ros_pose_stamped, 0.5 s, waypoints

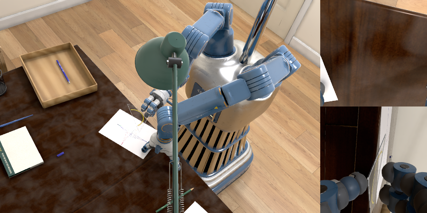R 464 -77 7, 95 21 -24, 24 5 97, 14, tips 0 -18 115, 15 18 117, -15 17 117. L 564 130 24, -2 6 -100, -25 97 6, 115, tips 0 72 116, 15 -71 117, -16 -70 117. Camera 1138 578 1175, -48 -42 -77, -76 63 13
right_pose: {position: {x: 0.4641, y: -0.0772, z: 0.0067}, orientation: {x: 0.493, y: 0.614, z: 0.481, w: 0.385}}
right_gripper: {position: 0.0135}
right_thumb: {thumb_x: 0.0000, thumb_y: -0.0184, thumb_z: 0.1147}
right_index: {index_x: 0.0152, index_y: 0.0179, index_z: 0.1166}
right_middle: {middle_x: -0.0151, middle_y: 0.0175, middle_z: 0.1165}
left_pose: {position: {x: 0.5640, y: 0.1304, z: 0.0241}, orientation: {x: 0.126, y: -0.992, z: -0.029, w: 0.005}}
left_gripper: {position: 0.1146}
left_thumb: {thumb_x: 0.0000, thumb_y: 0.0718, thumb_z: 0.1156}
left_index: {index_x: 0.0151, index_y: -0.0715, index_z: 0.1173}
left_middle: {middle_x: -0.0155, middle_y: -0.0699, middle_z: 0.1171}

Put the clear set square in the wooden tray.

right_pose: {position: {x: 0.4645, y: -0.0774, z: 0.0060}, orientation: {x: 0.494, y: 0.615, z: 0.480, w: 0.383}}
right_gripper: {position: 0.0071}
right_thumb: {thumb_x: 0.0000, thumb_y: -0.0156, thumb_z: 0.1157}
right_index: {index_x: 0.0152, index_y: 0.0144, index_z: 0.1176}
right_middle: {middle_x: -0.0151, middle_y: 0.0139, middle_z: 0.1177}
left_pose: {position: {x: 0.5637, y: 0.1307, z: 0.0221}, orientation: {x: 0.127, y: -0.991, z: -0.034, w: 0.006}}
left_thumb: {thumb_x: 0.0000, thumb_y: 0.0720, thumb_z: 0.1156}
left_index: {index_x: 0.0155, index_y: -0.0704, index_z: 0.1172}
left_middle: {middle_x: -0.0156, middle_y: -0.0695, middle_z: 0.1176}
